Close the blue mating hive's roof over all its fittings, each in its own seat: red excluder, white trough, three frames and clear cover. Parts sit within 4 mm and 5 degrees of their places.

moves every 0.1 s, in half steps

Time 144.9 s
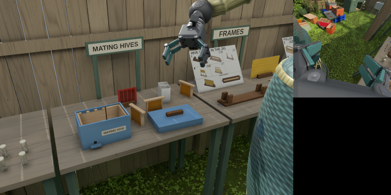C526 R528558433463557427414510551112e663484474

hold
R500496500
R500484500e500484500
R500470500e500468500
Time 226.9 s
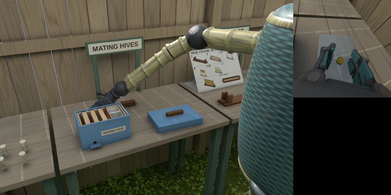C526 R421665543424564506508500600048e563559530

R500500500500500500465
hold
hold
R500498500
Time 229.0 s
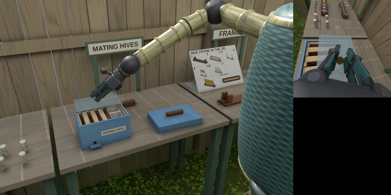C526 R438622505424565498496499600021e584533542

R528520438498496500500
R516514460
hold
R502500498
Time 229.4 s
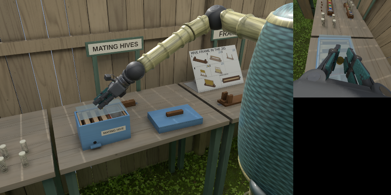C526 R442626495424565496495500600021e586539543

hold
hold
R492504500504500504500
R484510502506502506500
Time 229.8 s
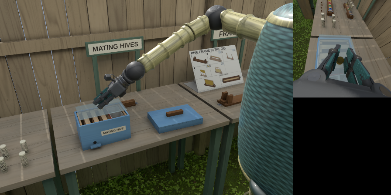C526 R442626496423564496494499600021e586540544

R486516502506502506500
R494520500504500506500
R504518498
R512514496502500502500
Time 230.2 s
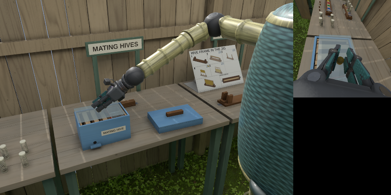C526 R440630496421561499495496600021e586548544

R516506492
R518502490
R510504494496500496500
R502510500494500492500
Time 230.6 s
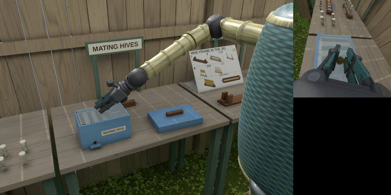C526 R443631495421562498495496600021e588549545

R498510500496500492500
R496508500496500494500
hold
hold
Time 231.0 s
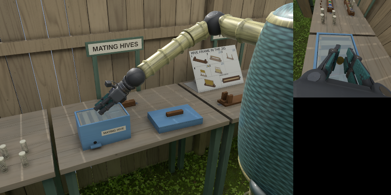C526 R443633495424565496495500600021e585545544

hold
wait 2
R500500500500500500510
R500500500500500500509
hold
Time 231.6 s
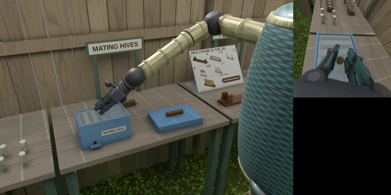C526 R443633495424565496495500600030e585545544

hold
R502488500
R508466502
R530460510500498500500
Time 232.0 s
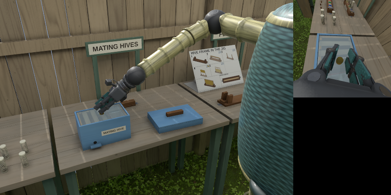C526 R443630495424565496495500600030e586543544

R562472522500496498500
R586490529500494498518
R594500533500492498500
R598510533500490498500
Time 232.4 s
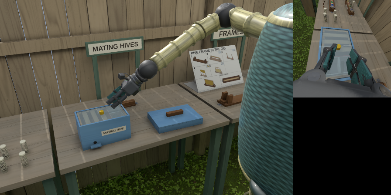C526 R460627501425566494491500600047e602536550

R598512533500490498500
R598512533500490498500
R598514533500490498500
R596516533500490496500
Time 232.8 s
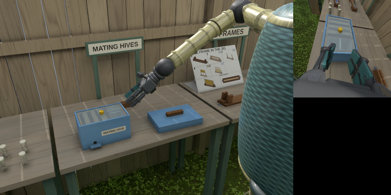C526 R481629509426566488484499599048e621532554

R596518533500490496500
R596518533500490496500
R598518533500492496500
R598518535500492498500
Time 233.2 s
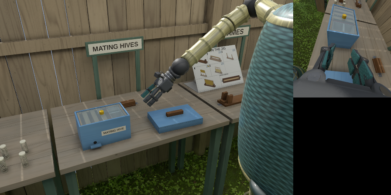C526 R502633516428568484478500597048e638525554

R596520533500490498500
R596520533500490496500
R596520533500490496500
R594520533502492496500
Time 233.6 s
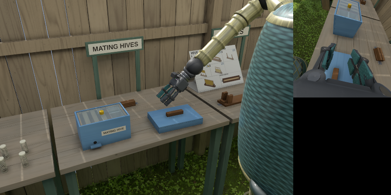C526 R524637524430568479471500596048e651516552

R592520533502492496500
R582518529500494496500
R562516522500496498500
R536510512
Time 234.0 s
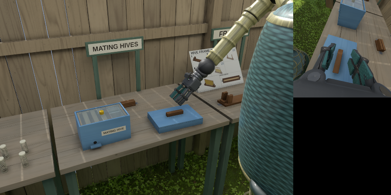C526 R541640530431569476467500594048e659510549

R514504506
R502500502500500498500
hold
hold
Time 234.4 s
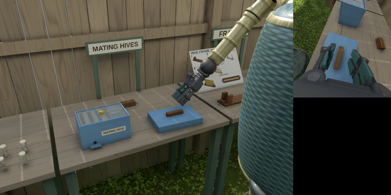C526 R543641531432569476467500594048e660509549

R486522494
R472544490
R468556488
R472556490
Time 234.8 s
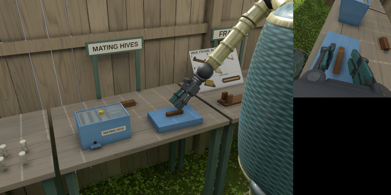C526 R538649529432570476467500594048e656518552

R484544492
R494528498
R500514500
hold
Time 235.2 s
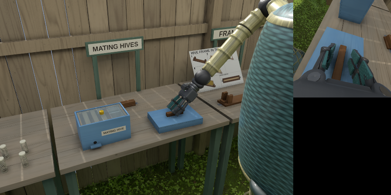C526 R536656528432569476467500594048e655527554

hold
hold
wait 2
R498500498
hold
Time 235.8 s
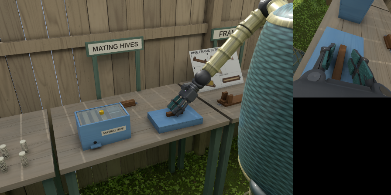C526 R536656528432569476467500594048e655527554

R498498498
hold
hold
hold
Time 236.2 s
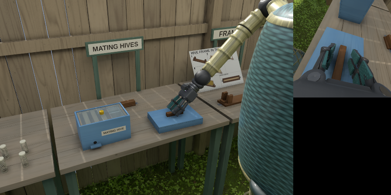C526 R536656528432569476467500594048e655527554

R500500498500500500464
hold
hold
hold
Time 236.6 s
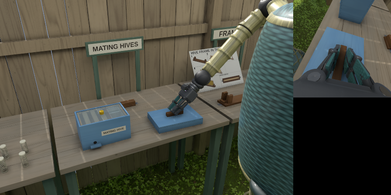C526 R536656528432569476467500594022e655527554

hold
hold
R498488500
R498466500
R492440498
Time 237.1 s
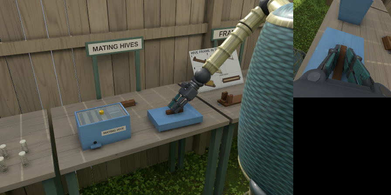C526 R536652528432569476467500594022e655524554

R482416494
R466406492500498500500
R450408492
R434418490500496500500
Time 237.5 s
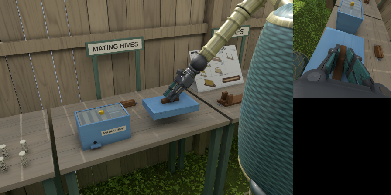C526 R528632527432569475466500594022e648505548

R422428491
R416438489
R412448487500498500500
R406454487
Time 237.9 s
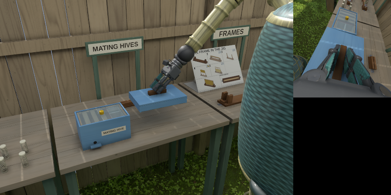C526 R509620525433569474464501593022e629491541

R402462489502498500500
R402468487
R402474487500498500500
R400478487
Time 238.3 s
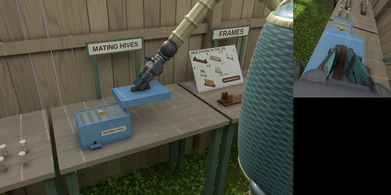C526 R487613522434570473462501593022e608484532

R398482487
R398484487502498502500
R400486487
R400490489
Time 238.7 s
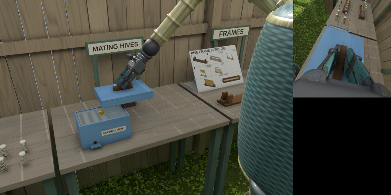C526 R465610519434569472461500592022e588484523

R402494489500500500500
R414496491
R436498492
R464498496
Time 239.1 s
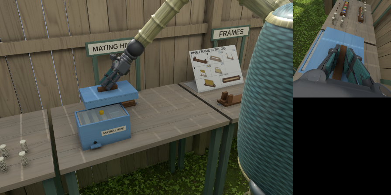C526 R447610516434570472461500592022e571487513

R488498500
hold
hold
hold
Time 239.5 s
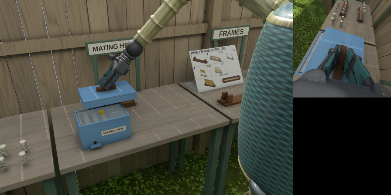C526 R447610516434569472461500592022e570488513

hold
hold
R502496502
hold
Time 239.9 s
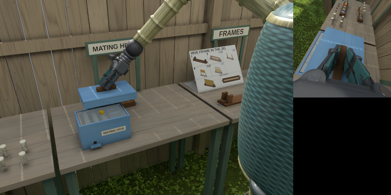C526 R447610517434569472461500592022e570488513

R502498500
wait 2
R496498476498500500500
R490502450496500500500
R486512428494500500500
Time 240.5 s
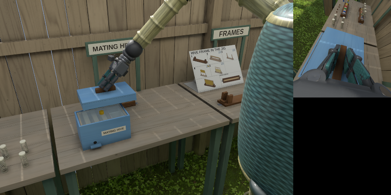C526 R446610512434569471461502592022e569488513

R485522422494498502500
R490534442494498502500
R496540470
R498530486
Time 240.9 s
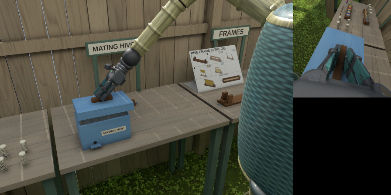C526 R443618499433567468460505592022e567495516

R498518488
R496506482
R494500478
R494502484504500500500
